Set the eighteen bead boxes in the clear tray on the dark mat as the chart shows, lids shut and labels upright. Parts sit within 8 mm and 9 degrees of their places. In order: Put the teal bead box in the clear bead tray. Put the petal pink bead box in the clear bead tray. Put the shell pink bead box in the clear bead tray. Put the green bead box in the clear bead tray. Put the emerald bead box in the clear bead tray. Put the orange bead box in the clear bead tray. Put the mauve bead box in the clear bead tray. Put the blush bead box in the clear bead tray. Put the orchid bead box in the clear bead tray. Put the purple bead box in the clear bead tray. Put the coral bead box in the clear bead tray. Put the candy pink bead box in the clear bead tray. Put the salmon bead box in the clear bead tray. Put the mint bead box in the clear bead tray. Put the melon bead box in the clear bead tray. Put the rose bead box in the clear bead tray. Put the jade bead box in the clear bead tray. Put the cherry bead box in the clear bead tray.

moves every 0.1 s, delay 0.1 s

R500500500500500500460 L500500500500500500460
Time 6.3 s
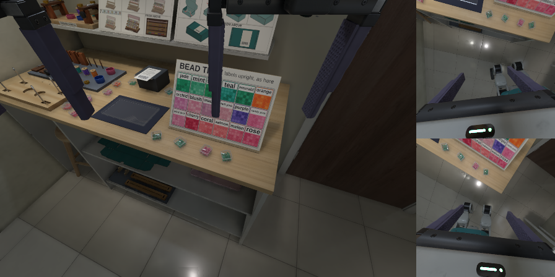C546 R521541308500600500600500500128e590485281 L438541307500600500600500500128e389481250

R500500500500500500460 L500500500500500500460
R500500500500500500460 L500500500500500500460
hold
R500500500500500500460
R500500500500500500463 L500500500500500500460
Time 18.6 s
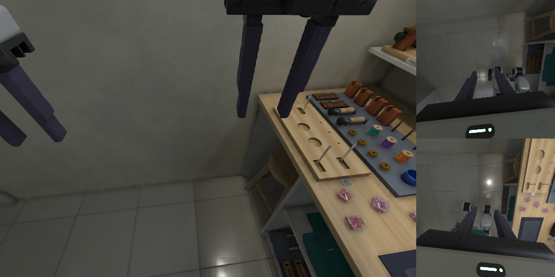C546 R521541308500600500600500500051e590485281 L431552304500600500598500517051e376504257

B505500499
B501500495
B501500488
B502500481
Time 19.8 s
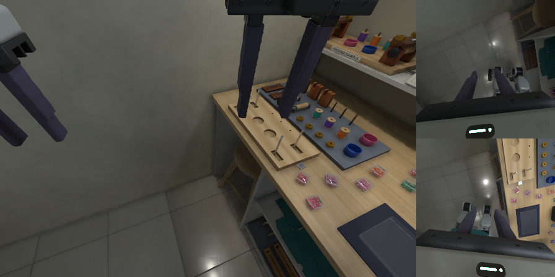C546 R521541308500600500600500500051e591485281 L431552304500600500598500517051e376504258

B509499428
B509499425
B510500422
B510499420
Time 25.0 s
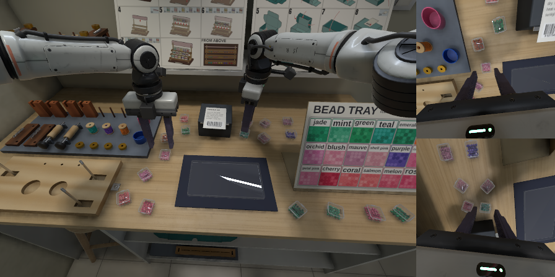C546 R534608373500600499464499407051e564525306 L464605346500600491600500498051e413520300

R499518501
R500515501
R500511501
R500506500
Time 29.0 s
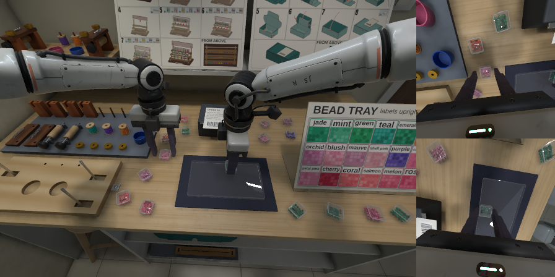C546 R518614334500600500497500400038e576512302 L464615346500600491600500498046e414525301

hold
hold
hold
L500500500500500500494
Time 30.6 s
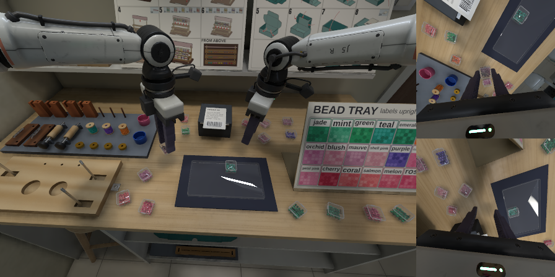C546 R539602363488599508442500419051e587512299 L474595336492600497536500407034e415515300

R534500545504521503500 L519497482499547500500e507498502
R534502544504520503500 L519500482500547500500e504499501
R531503540505519503500 L519502482500547500500e505501502
R526504534505517502500 L518504482499547500500e505502502
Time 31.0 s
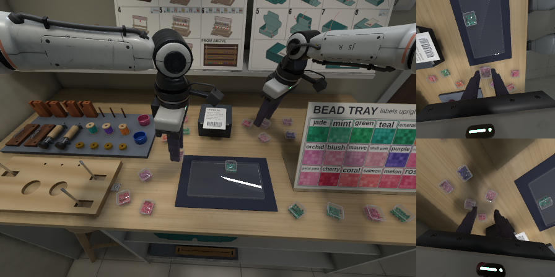C546 R551603380486598515422499437051e586519301 L481595329491600503474500404034e418515300

R517504524504513501500 L518506482499547500500e504503502
R509504513502508501500 L517509482499547499500e502505502
R504503505501504500500 L514512482500547499500
R501501502 L512515483500546500500
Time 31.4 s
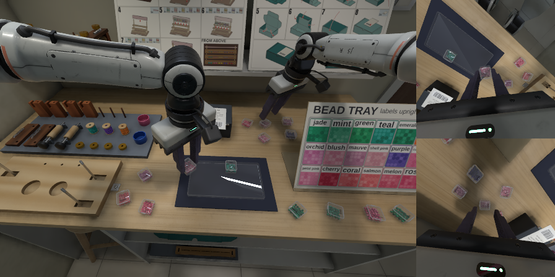C546 R557605386487597520414499449051e585523302 L489600320496600508412500453034e419517301

L508517486500542500500
L505517489500537500500
L502513493500526500500
L501508497500516500500e498502500
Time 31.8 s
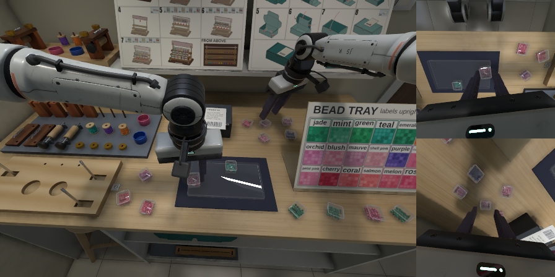C546 R557605387488597520414500449051e585523302 L491606316499600509400500497034e419522302

L500504499499508500500
hold
hold
hold
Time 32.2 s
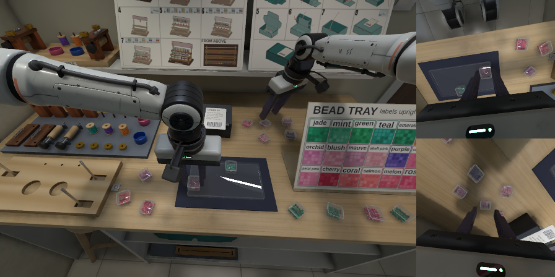C546 R557605387488597520414500449051e585523302 L491607316500600508400500504034e418522302

L501505499501501500500
L502510499501503500500
L502512499
L501510500
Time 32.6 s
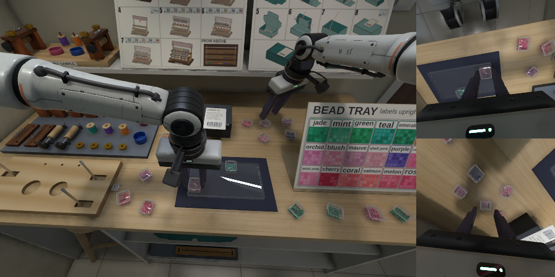C546 R557605387488597520414500449051e585523302 L492611316500600509400500507034e419524303

L499508499
L498506498
L499504499
L500503500500501500510
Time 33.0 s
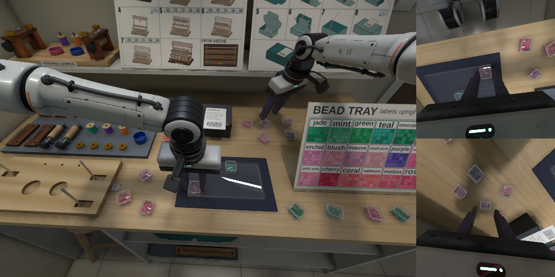C546 R557605387488597520414500449051e585523302 L491613315500600509400500507034e419526303

L500501500500501500505
hold
hold
hold
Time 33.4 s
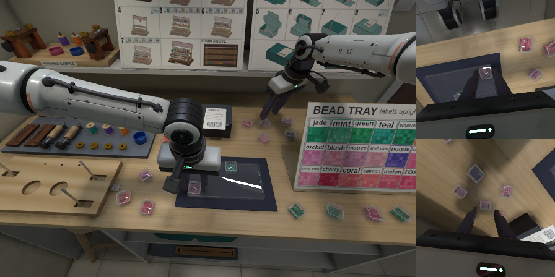C546 R557605387488597520414500449051e585523302 L491614315500600509400500507039e419526303

hold
hold
hold
R500500499499497499500
R500501497498492499500
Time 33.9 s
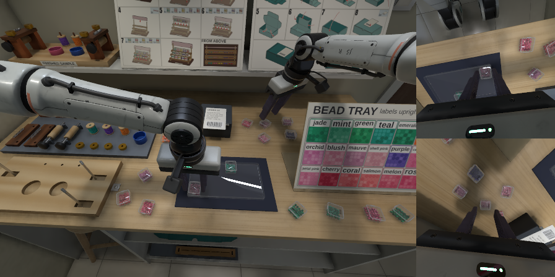C546 R557605387488597520415500447051e584523302 L491613315500600509400500507039e419526303

R499502492496484497500
R499503487495477495500
R499502483494472493500
R500502481493469492500
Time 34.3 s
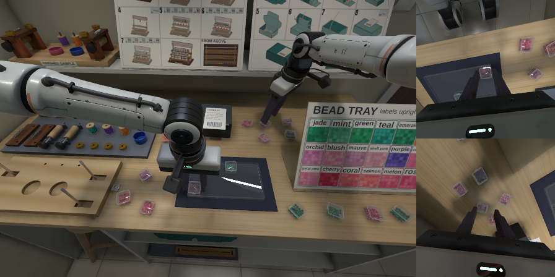C546 R557606381490599509436501423051e581525304 L491613315500600509400500507039e419526303

R499503482494468491500
R499503485495468490500
R499501489496468490500
R499501493498468489500
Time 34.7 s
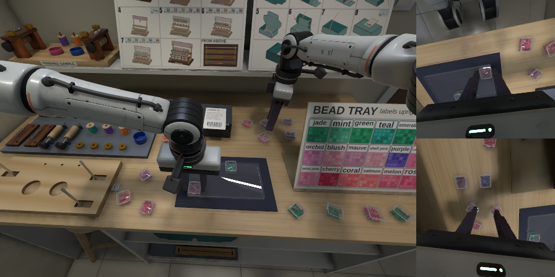C546 R556607375503600500481500402051e577525305 L491613315500600509400500507039e419526303

R500501499499467489500
R500501505500467489500
R501501512502468490500
R501501519503469490500
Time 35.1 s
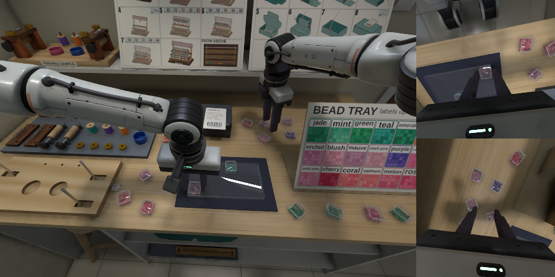C546 R556607378520598508536500407051e573524305 L491613315500600509400500507039e419526303

R501501522504473491500
R500502523504478494500e494509502
R501502519503486496500e495512502
R501503512501493498500e493509501
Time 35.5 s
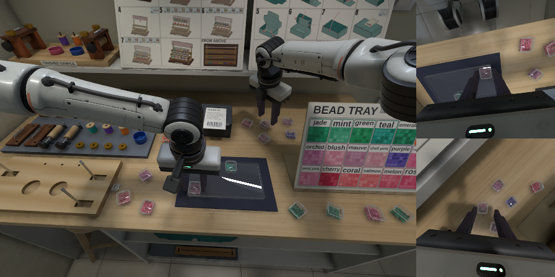C546 R556608386524595519561500421051e569528306 L491613315500600509400500507039e419526303

R500507506 L500500500
R500512502
R500514501
R500512500
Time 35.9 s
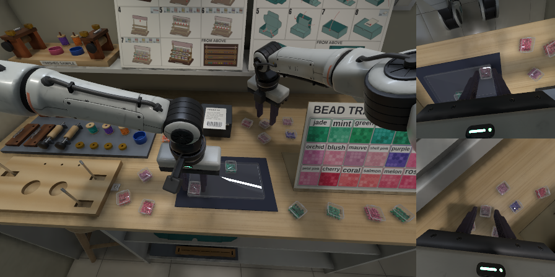C546 R557613387524595519562500422051e566531307 L491613315500600509400500507039e419526303

R500507500
R500503500500499500479
hold
hold
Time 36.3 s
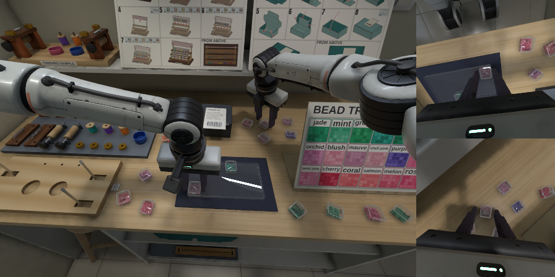C546 R557614387524595519563500422043e566532307 L491613315500600509400500507039e419526303

hold
hold
hold
R500499500500501500494 L500499500500499500500
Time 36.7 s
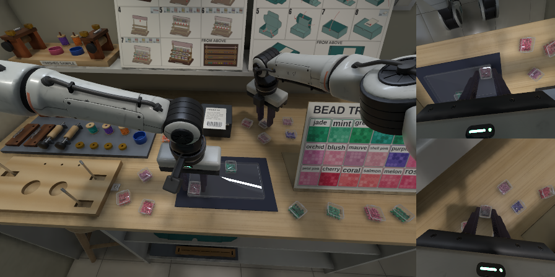C546 R557614387524595519563500422034e567532307 L491613315500600509400500507039e419526303

R500493499 L499493499500496500500
R499485498 L496485497499492500500
R497474493501504500500 L485477492499482500500
R492466486500509500500 L474472487498472499512e476481488
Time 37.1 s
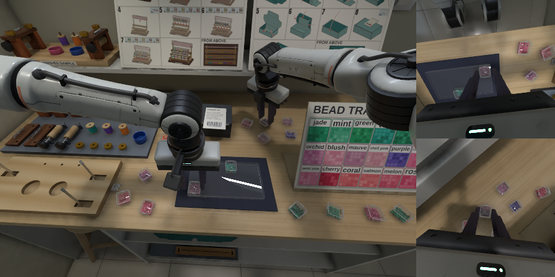C546 R556608386525595519560500420034e568527306 L488607313499600508400500492039e416522301

R486464475500517500500 L465471482498465499500e468480483
R480469466499524500500 L460474479498460500500e464483479
R476479459499530500500 L458476478497457499500e461487474
R473489455499536500500 L457477478497457499500e459490470
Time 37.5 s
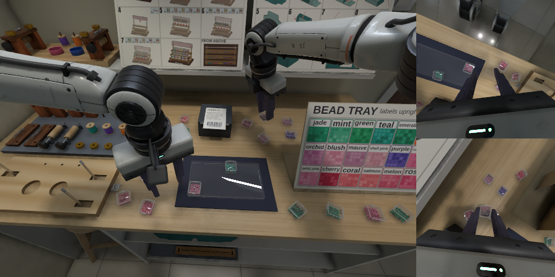C546 R546594370530595508523501403034e568516304 L469594304498600504427501432051e400515292

R474498454499540500500 L456477478498458499500e459492465
R475504457499542500500 L457477478498458499500e459495460
R476508460500544500500 L460478479498461499500e463499459
R477511462500545500500 L465481482498466499500e468503461
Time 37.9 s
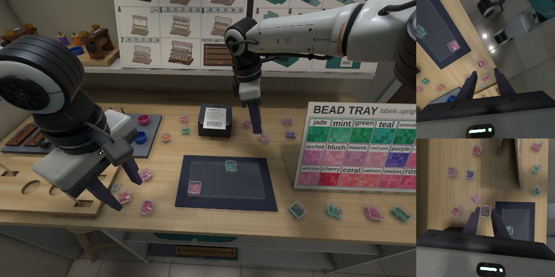C546 R537595353530595491468501405034e564514304 L454585295499600501473501404051e382513274

R477512463500545501500 L476487488499474499500e480503472
R478512464500546501500 L487493493499483500500
R477511464500546501500 L494497497499492501500
R476510464500544500500e513494497
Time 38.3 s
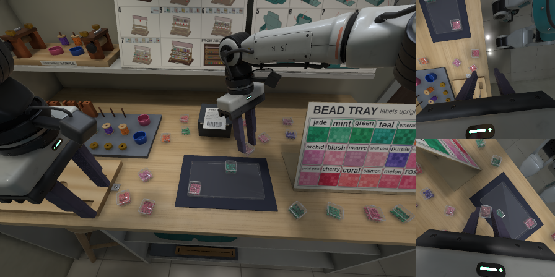C546 R527601337516595474415500448034e567514304 L446581291500600501500501400051e376514266

R477509466499540500500e512491496
R480509469499535500500
R487510479500525501500
R493509490500515501500
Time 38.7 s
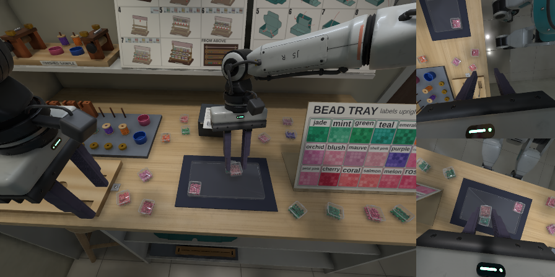C546 R519605324501595469400500496034e572511302 L446581292500600500500500400051e376514266

R498505497500507500500
R500502499
hold
R500500500500500500500
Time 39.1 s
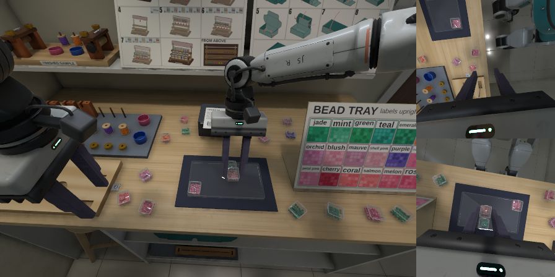C546 R518606323499595469400500503034e573511302 L446581292500600500500500400051e376514266

hold
hold
R499506501
R499511501
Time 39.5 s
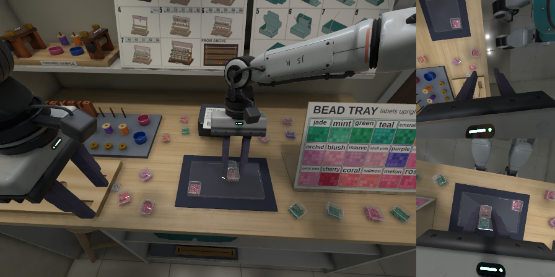C546 R518608323499595469400500503034e573512302 L446581292500600500500500400051e376514266

R499512502
R500509503
R500508502
R500507501
